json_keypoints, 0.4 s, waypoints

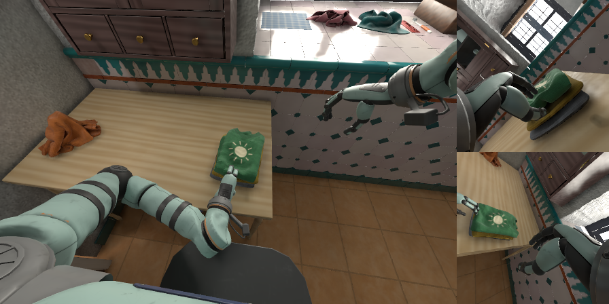R 436 -198 1090, 0 1 -100, 76 65 0, 41, tips 13 12 104, 17 66 105, 3 66 105. L 371 36 870, 62 -5 -78, -78 5 -62, 32, tips 13 -17 105, 18 -62 105, 4 -62 106. Base. Head 8 48. Camera 129 10 1368, 57 9 -82, 14 -99 -2
{"right": {"points": [436.6, -199.2, 1210.3, 413.0, -217.9, 1090.3, 459.4, -178.7, 1090.4], "thumb": [12.7, 12.5, 104.3], "index": [17.3, 65.7, 104.8], "middle": [3.2, 65.9, 104.8]}, "left": {"points": [296.1, 42.1, 963.9, 350.2, 37.8, 853.8, 390.9, 35.0, 886.1], "thumb": [12.7, -17.1, 104.5], "index": [17.9, -61.7, 105.5], "middle": [3.8, -61.8, 105.6]}, "base": [0.0, 0.0, 0.000], "head": [0.138, 0.839]}

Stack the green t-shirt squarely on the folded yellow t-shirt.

{"right": {"points": [436.8, -199.1, 1210.4, 412.9, -218.3, 1090.4, 459.6, -178.7, 1090.4], "thumb": [12.8, 11.6, 104.1], "index": [17.7, 66.8, 105.1], "middle": [3.2, 66.2, 105.0]}, "left": {"points": [295.9, 45.2, 992.3, 336.0, 42.0, 876.2, 381.1, 38.8, 904.0], "thumb": [12.9, -16.6, 104.3], "middle": [3.8, -61.7, 105.6]}, "base": [0.4, 0.0, 0.000], "head": [0.137, 0.829]}
